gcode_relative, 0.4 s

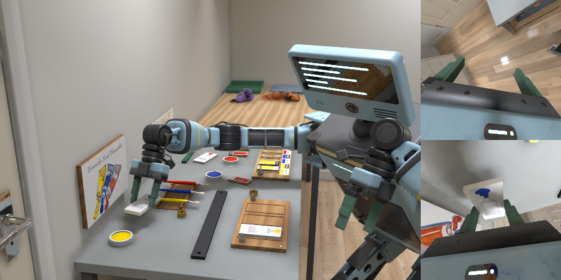R 744 -303 70, 39 29 -88, -59 81 0, 55. L 448 258 174, 40 1 -92, -90 -17 -40, 110. Base. Camera 1125 873 644, -44 -85 -30, -88 47 -1

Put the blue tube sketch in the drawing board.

T1 G91 G1 X-74.2 Y47.4 Z21.8 A-0.5 B2.3 C-17.9 S49.5
